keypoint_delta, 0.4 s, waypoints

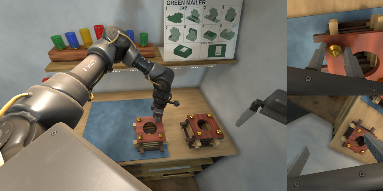R 319 293 137, 0 100 0, -73 0 68, 110. L 85 593 393, 0 100 0, -25 0 -97, 36. Base. Head 32 46. Camera 761, 0 72 70, 100 0 0

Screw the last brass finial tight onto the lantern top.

R500500499 L500500500505501519495501481 B500500500
